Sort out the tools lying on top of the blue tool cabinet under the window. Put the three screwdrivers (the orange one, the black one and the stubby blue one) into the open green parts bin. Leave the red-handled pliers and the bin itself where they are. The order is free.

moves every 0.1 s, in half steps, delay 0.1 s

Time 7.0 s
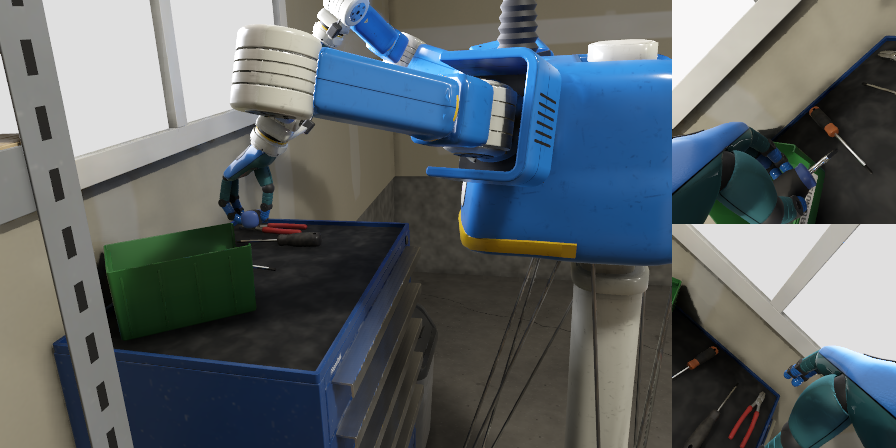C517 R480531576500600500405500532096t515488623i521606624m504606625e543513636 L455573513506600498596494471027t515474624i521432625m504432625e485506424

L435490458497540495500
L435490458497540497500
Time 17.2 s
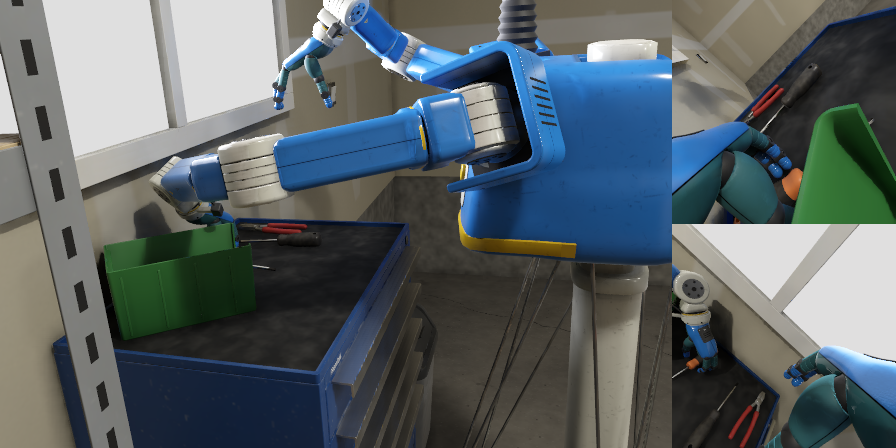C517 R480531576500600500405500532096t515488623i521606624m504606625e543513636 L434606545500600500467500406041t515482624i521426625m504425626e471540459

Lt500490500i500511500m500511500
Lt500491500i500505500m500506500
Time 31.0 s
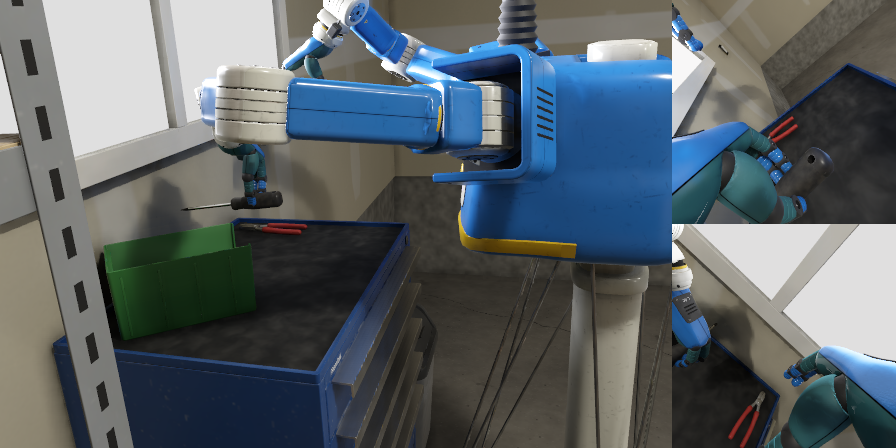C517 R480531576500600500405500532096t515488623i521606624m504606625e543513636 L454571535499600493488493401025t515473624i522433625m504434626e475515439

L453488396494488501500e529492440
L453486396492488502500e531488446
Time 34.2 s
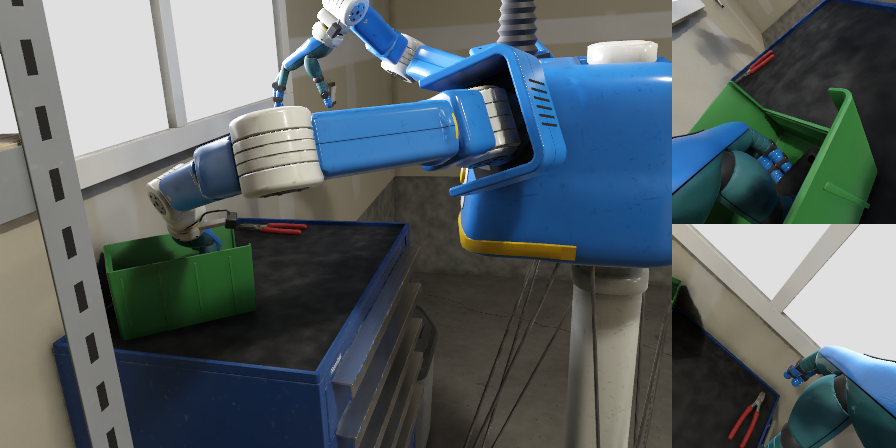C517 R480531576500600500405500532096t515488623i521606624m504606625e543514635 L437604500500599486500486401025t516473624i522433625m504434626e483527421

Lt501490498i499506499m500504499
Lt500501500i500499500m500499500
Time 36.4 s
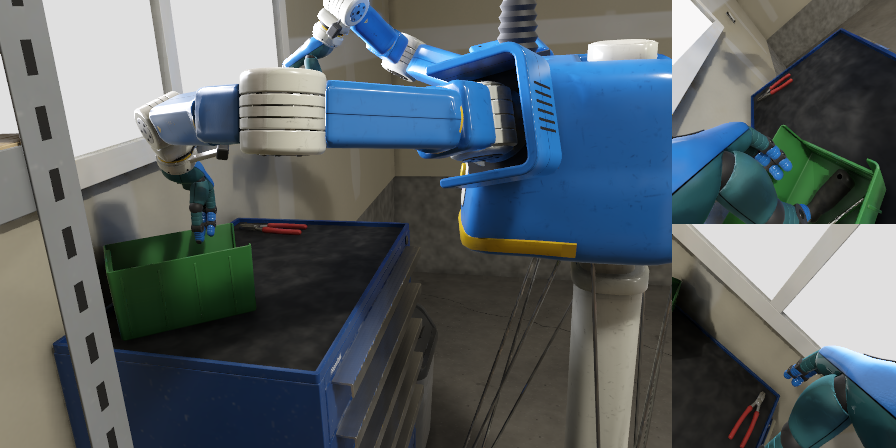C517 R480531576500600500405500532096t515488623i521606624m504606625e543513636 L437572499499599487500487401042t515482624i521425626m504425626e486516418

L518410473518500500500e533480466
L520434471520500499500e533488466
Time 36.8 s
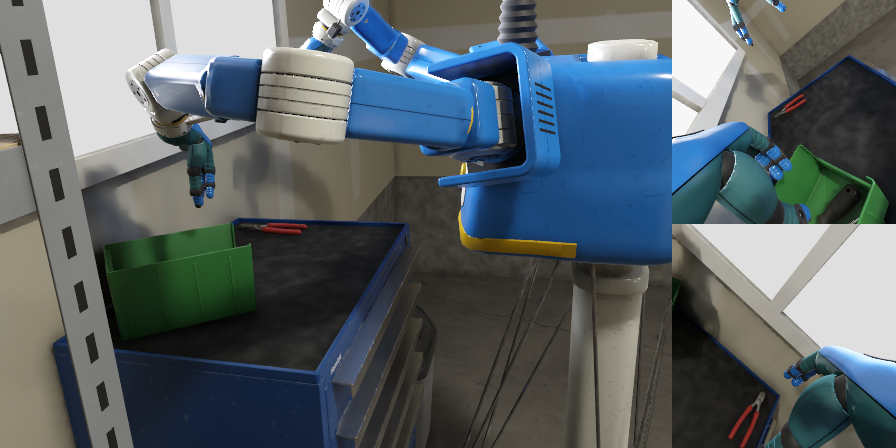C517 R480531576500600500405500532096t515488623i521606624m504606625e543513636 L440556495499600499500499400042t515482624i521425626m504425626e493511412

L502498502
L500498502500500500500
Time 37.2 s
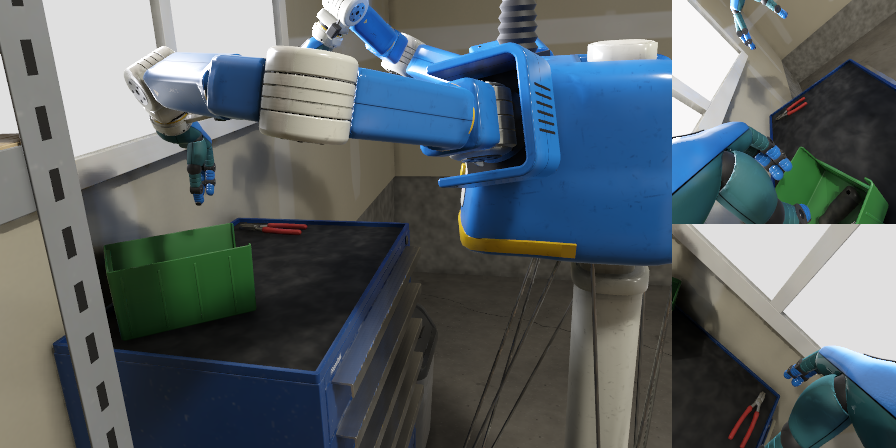C517 R480531576500600500405500532096t515488623i521606624m504606625e543513636 L441556494500600500500500400042t515482624i521425626m504425626e494511411

hold
hold
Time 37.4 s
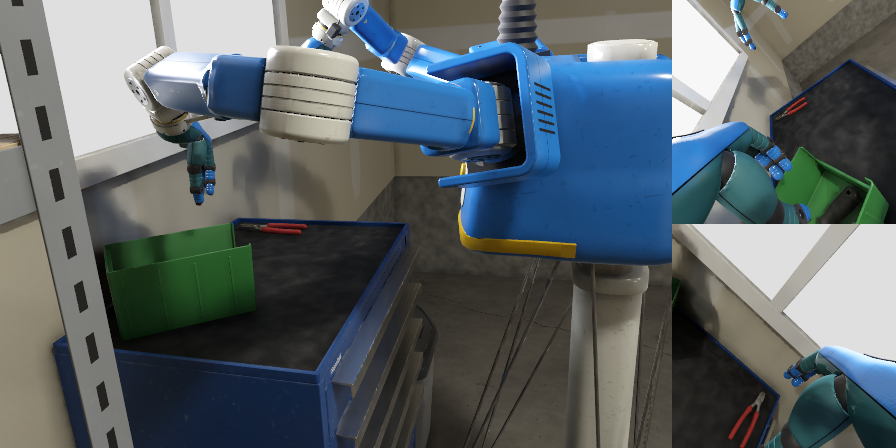C517 R480531576500600500405500532096t515488623i521606624m504606625e543513636 L441556494500600500500500400042t515482624i521425626m504425626e494511411

L502498502
hold
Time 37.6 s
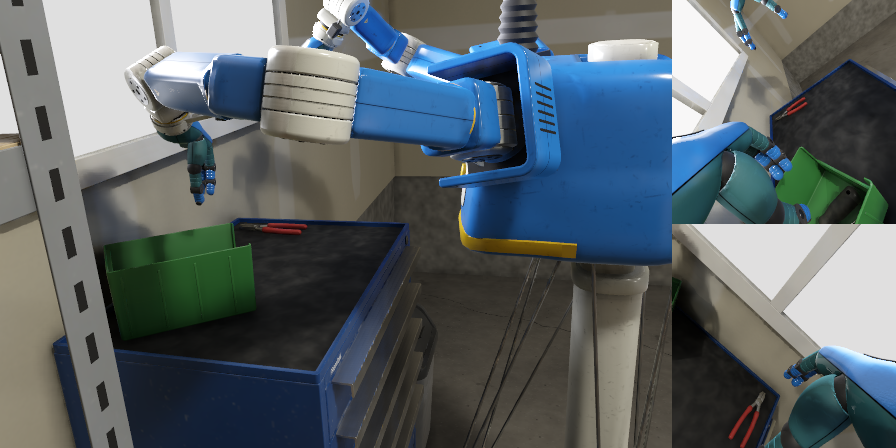C517 R480531576500600500405500532096t515488623i521606624m504606625e543513636 L441556494500600500500500400042t515482624i521425626m504425626e494511411

hold
hold
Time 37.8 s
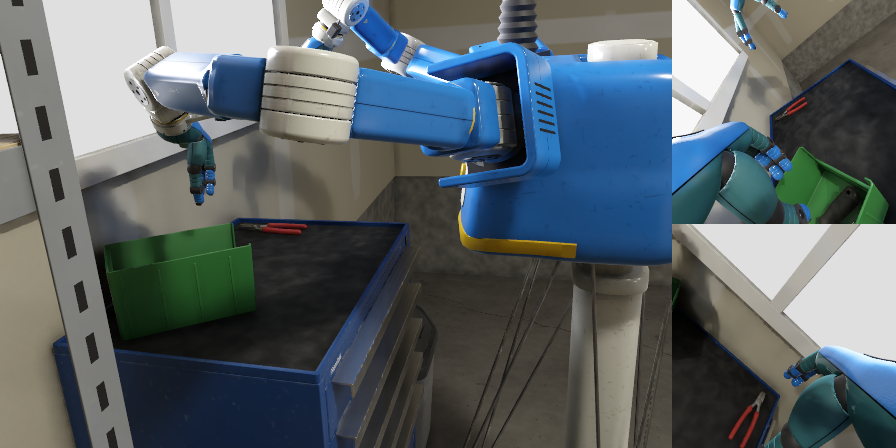C517 R480531576500600500405500532096t515488623i521606624m504606625e543513636 L441556494500600500500500400042t515482624i521425626m504425626e494511411

hold
hold
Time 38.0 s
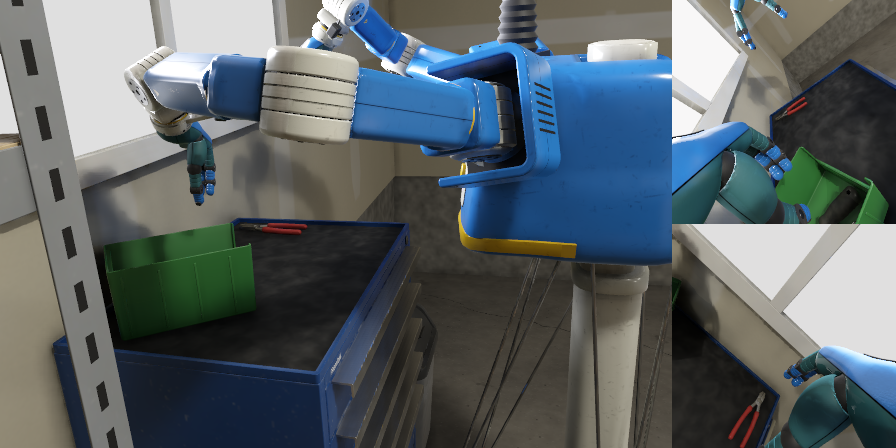C517 R480531576500600500405500532096t515488623i521606624m504606625e543513636 L441556494500600500500500400042t515482624i521425626m504425626e494511411

hold
hold
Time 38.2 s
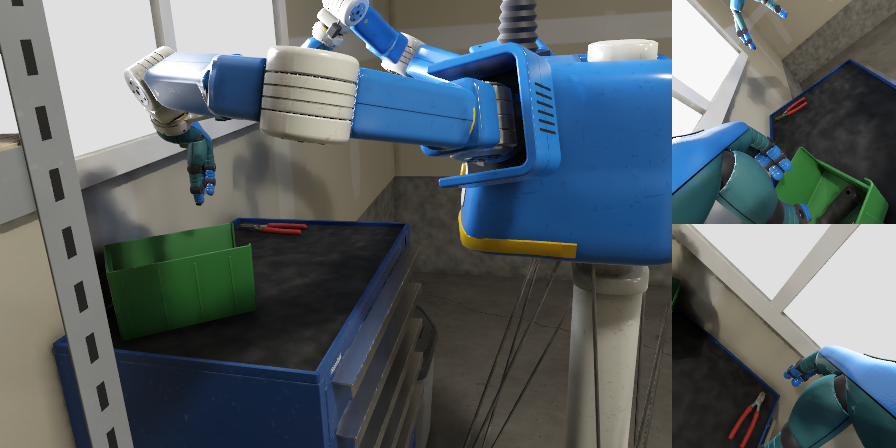C517 R480531576500600500405500532096t515488623i521606624m504606625e543513636 L441556494500600500500500400042t515482624i521425626m504425626e494511411

hold
hold
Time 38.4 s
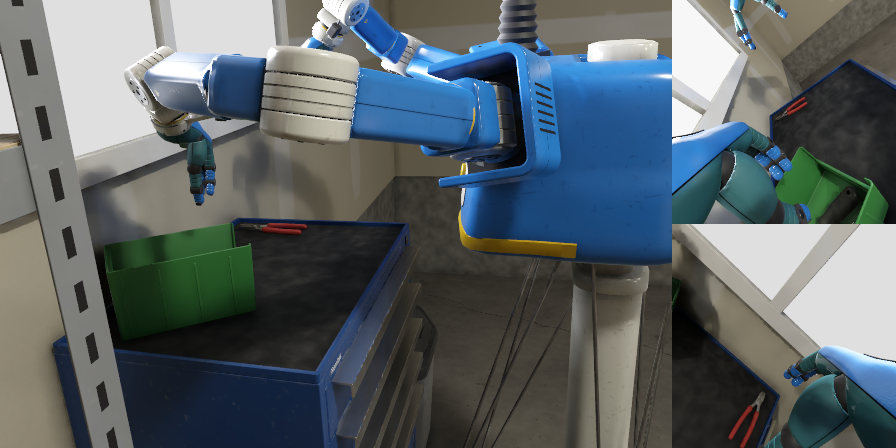C517 R480531576500600500405500532096t515488623i521606624m504606625e543513636 L441556494500600500500500400042t515482624i521425626m504425626e494511411

done
